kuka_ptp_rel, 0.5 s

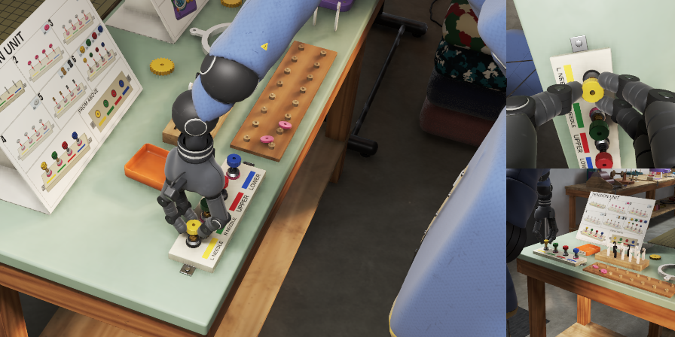R joints 146 -14 -128 112 -23 34 -144, 534 238 932, 0 0 -100, 100 2 0, 15, tips 0 -20 176, 15 18 178, -15 17 179. Torso joints 544. Base. Camera -86 1071 2071, 37 -62 -69, -82 -56 6

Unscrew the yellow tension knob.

PTP_REL {A1 -2.60, A2 1.95, A3 2.76, A4 -0.19, A5 -5.33, A6 -0.52, A7 4.60}
GRIP(20.0)
SET_thumb({thumb_x 0.0, thumb_y -12.6, thumb_z 2.9})
SET_index({index_x 0.0, index_y 7.9, index_z 1.9})
SET_middle({middle_x 0.0, middle_y 10.1, middle_z 2.6})
